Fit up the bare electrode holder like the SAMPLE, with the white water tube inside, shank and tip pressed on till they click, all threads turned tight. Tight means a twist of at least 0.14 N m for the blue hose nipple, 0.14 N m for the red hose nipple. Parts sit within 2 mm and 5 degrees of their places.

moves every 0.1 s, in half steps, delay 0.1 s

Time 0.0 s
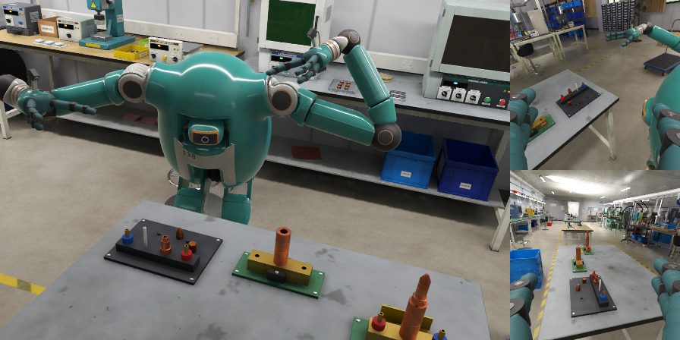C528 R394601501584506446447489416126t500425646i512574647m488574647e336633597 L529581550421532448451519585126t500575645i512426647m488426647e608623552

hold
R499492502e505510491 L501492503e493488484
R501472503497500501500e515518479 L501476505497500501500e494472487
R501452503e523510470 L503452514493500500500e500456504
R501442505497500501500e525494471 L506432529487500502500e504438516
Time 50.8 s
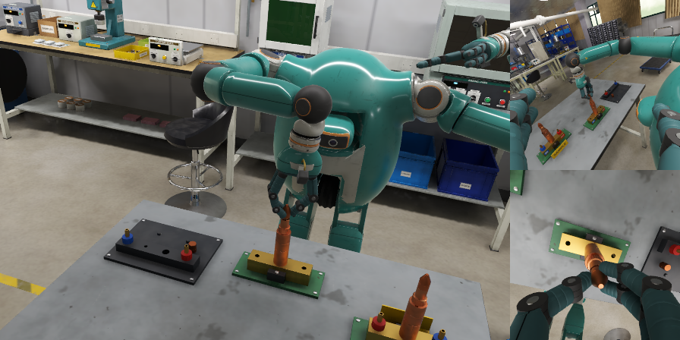C528 R529624446491600498400491497005t500490644i512513646m488512645e482575499 L620558514411520459466533588126t500575645i512426647m488426647e695602493

Rt500537472i500467481m500470483
Rm500469483
hold
R498524499
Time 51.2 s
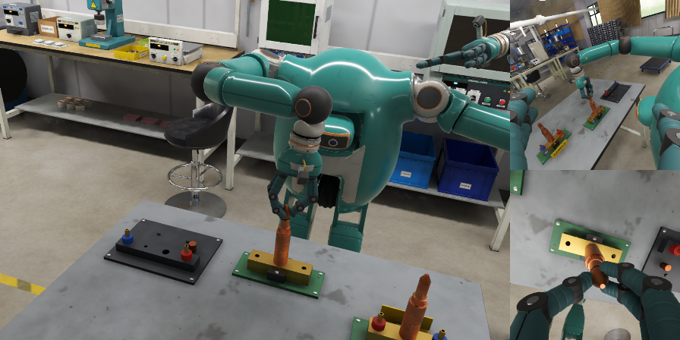C528 R529624446491600498400491497005t500491643i512513646m488513645e482575499 L620558514411520459466533588126t500575645i512426647m488426647e695602493

R498526499
R497530501501500498500
R497532501
R497528501
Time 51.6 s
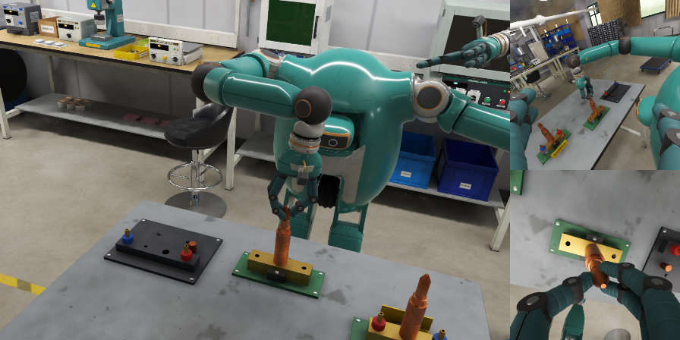C528 R529625446492600497400491497005t500491642i512513646m488513645e482575499 L620558514411520459466533588126t500575645i512426647m488426647e695602493

hold
hold
hold
R496520500t500532478i500469483m500472485
R496512500t500528482i500473486m500476488
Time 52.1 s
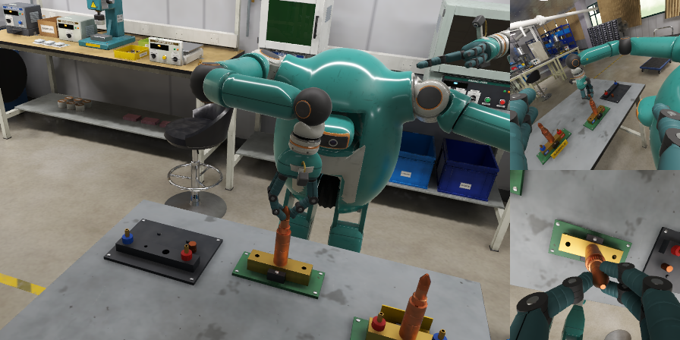C528 R529625446491600497400491497005t500491642i512513646m488513645e481575499 L620558514411520459466533588126t500575645i512426647m488426647e695602493

R497504501t500526485i500475488m500478490
R497496501t500525486i500476489m500480491
R497496501t500524487i500478490m500481491
Rt500521489i500480492m500483493
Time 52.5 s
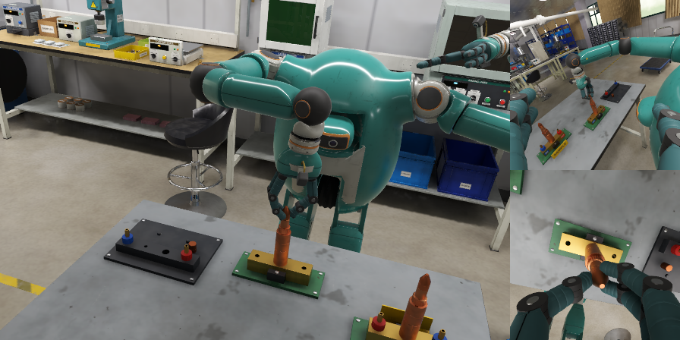C528 R529625446492600498400492497006t500490643i512513646m488513646e481575499 L620558513411520459466533588126t500575645i512426647m488426647e695601493

Rt500520490i500482493m500485494
Rt500519490
Rt500514494i500487495m500489496
Rt500505498i500496499m500496499
R500502500t500499500i500501500m500501500
R500502500t500498500i500502500m500502500
R499496502t500498499i500503499m500503499
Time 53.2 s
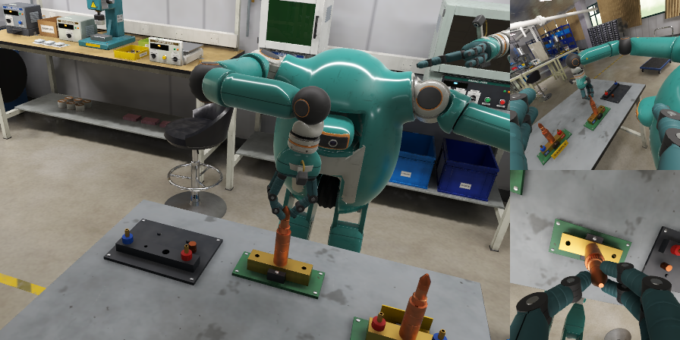C528 R529625446492600498400492497010t500487645i512515647m488514647e481575500 L620557514411520459466534588126t500575645i512426647m488426647e695601493

R500470500t500497499i500504499m500504499
R495446501t500487500i500513499m500512500
R468452506500494500500t500486501i500512500m500510501
R434476511502488501500t500489501i500508500
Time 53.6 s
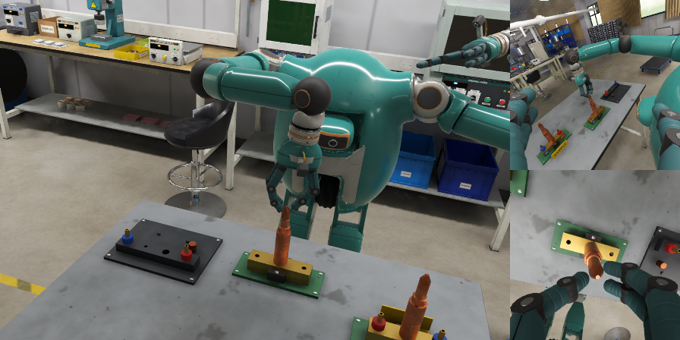C528 R529618446492600498400492497019t500483644i512519646m488519646e481572500 L620558513411520459466533588126t500575645i512426647m488426647e695601493

R407506514503484499500m500503500
R397526515501482498500
R394536517501482498500m500501500
R394534517502482501500
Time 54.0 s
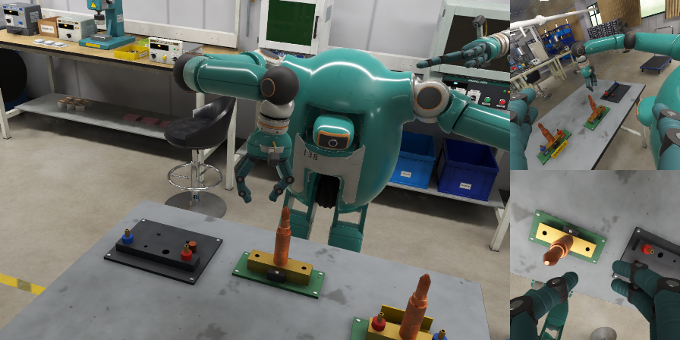C528 R508619449493600497402492484038t500472645i512527646m488526646e465573510 L620558513411520459466533588126t500575645i512426647m488426647e695601493

R394534517502482501500
R394534517500482500500
R394534517501480498500
R394536517503480499500
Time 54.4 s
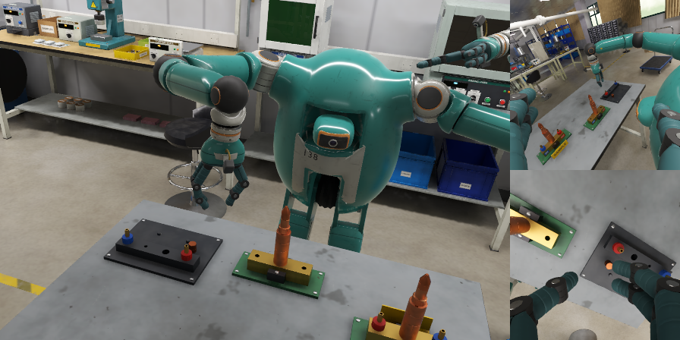C528 R488625452493600497404492473038t500472645i512527646m488527647e455576518 L620558513411520459466533588126t500575645i512426647m488426647e695601493

R394536517502482501500
R394534517500482500500
R394534517500482500500
R395536518502482501500
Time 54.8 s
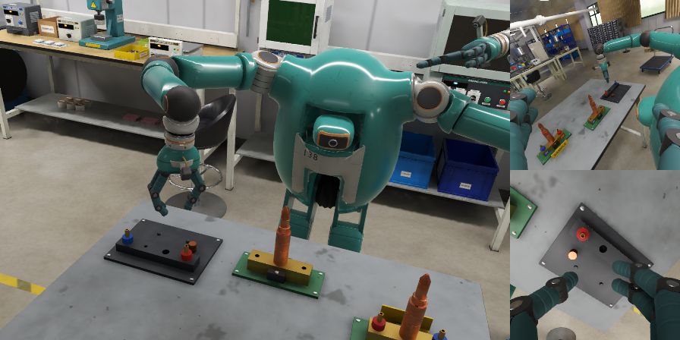C528 R465632456494600497409493460038t500472645i512527646m488527647e447580529 L620558513411520459466533588126t500575645i512426647m488426647e695601493

R403544516502482501500
R414552513500486500500
R437554511500492500500
R461548507
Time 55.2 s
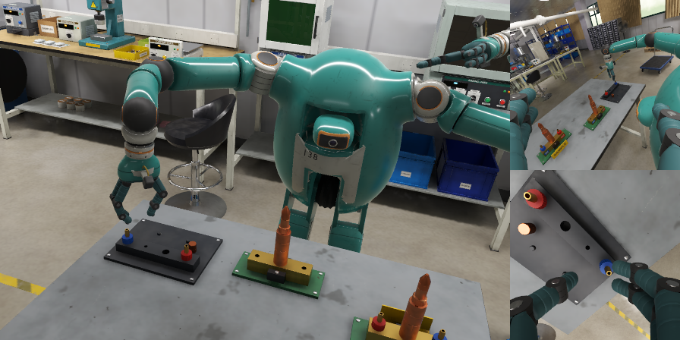C528 R444642459494600497414493449038t500472645i512527646m488527647e442584536 L620558513411520459466533588126t500575645i512426647m488426647e695601493

R482530503
hold
hold
hold
